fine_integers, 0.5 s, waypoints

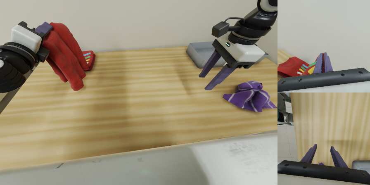R 376 -320 141, 0 0 -100, 99 -15 0, 60. L 594 292 283, 100 1 1, -1 -74 68, 6. Base. Head -7 54. Camera 142 -9 433, 58 -7 -81, -12 -99 0
37617,-32038,14142,-23789,-20499,13,5990,59426,29207,28280,17715,6984,18017,605,0,0,0,-1202,9493

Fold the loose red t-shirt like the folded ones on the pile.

37600,-32055,14164,-23789,-20500,16,5990,63143,33490,29108,18284,6203,18740,626,14,0,0,-1174,9481
